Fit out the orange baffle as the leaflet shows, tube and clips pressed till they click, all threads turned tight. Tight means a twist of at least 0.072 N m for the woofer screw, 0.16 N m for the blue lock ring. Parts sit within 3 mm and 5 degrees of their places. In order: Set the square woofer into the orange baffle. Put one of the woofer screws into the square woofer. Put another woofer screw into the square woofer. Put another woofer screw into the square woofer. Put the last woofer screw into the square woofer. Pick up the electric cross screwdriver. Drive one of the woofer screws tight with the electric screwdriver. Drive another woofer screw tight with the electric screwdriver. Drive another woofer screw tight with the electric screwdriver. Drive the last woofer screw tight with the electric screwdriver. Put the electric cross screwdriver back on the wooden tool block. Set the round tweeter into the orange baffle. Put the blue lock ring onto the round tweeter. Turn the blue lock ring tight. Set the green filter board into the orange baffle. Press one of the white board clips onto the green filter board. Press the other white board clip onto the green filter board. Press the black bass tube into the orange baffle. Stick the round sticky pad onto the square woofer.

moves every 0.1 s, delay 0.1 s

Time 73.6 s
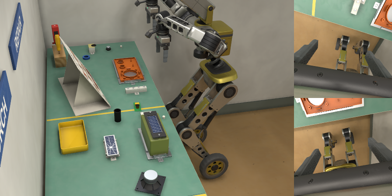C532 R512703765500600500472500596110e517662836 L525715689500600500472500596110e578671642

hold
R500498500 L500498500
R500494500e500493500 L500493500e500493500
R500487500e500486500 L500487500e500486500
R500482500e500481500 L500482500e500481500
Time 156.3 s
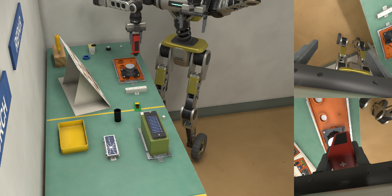C532 R489721745499600500596501528042e434669791 L563676688500600500412500547110e634633693

hold
R499506500
hold
hold
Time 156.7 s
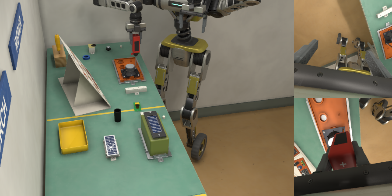C532 R489721745499600500596501528042e434669792 L563676688500600500412500547110e634633693

hold
hold
R500505500
hold
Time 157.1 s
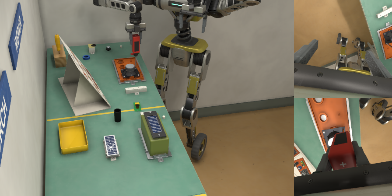C532 R489722745500600500596500528042e434669792 L563676688500600500412500547110e634633693

hold
hold
hold
hold
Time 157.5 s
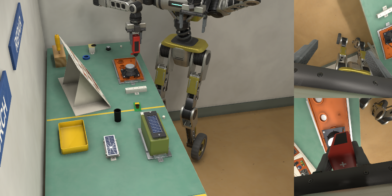C532 R489722745499600500596501529042e434669792 L563676688500600500412500547110e634633693

hold
hold
hold
hold
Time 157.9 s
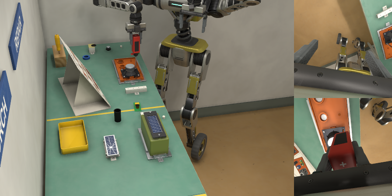C532 R489722745499600500595501530042e434669791 L563676688500600500412500547110e634633693

hold
R499506500
hold
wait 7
R500503500500497500500
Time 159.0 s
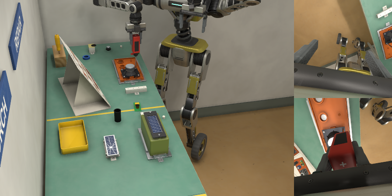C532 R489722745500600500596501529042e434669792 L563676688500600500412500547110e634633693

R500500500500492500500
R500498500500493500500
R500495500
R498488500
